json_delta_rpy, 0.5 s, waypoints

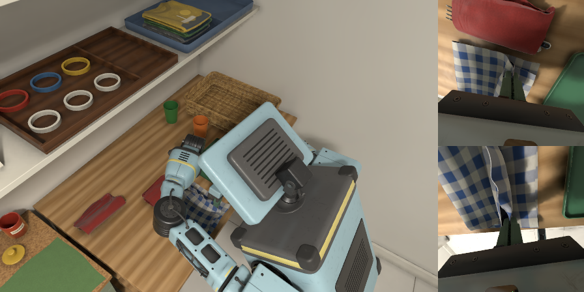R 383 -23 853, 0 23 -97, 0 -97 -23, 3. L 535 -28 849, 0 23 -97, 0 -97 -23, 2. Base. Camera 90 515 1867, 34 -58 -74, -82 -56 7

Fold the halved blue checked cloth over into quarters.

{"right": {"position": {"x": 0.7, "y": -15.7, "z": -16.7}, "rotation": {"roll": 5.5, "pitch": 0.3, "yaw": -0.4}, "grip": 0.04}, "left": {"position": {"x": -0.8, "y": -15.8, "z": -16.9}, "rotation": {"roll": 5.8, "pitch": 0.0, "yaw": 0.1}, "grip": 0.00}}
